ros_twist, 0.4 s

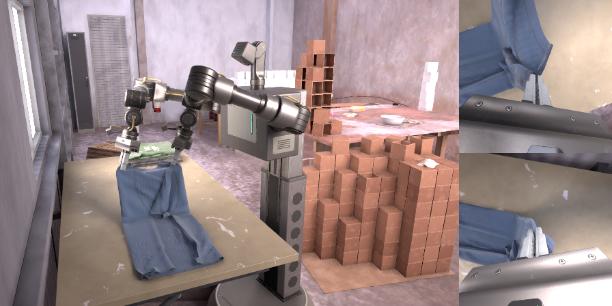R 611 -168 1010, 33 9 -94, 24 -97 0, 4. L 402 -116 1011, 26 -22 -94, -66 -76 0, 3. Base. Camera 1006 1246 1467, -52 -81 -27, -84 55 0

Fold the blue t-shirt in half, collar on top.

right_twist: {linear: {x: 0.009, y: 0.044, z: 0.041}, angular: {x: 0.00, y: -0.01, z: -0.01}}
right_gripper: {position: 0.001}
left_twist: {linear: {x: 0.009, y: 0.043, z: 0.041}, angular: {x: 0.01, y: 0.03, z: 0.03}}
left_gripper: {position: 0.000}
cmd_vel: {linear: {x: 0.000, y: 0.000}, angular: {z: 0.000}}
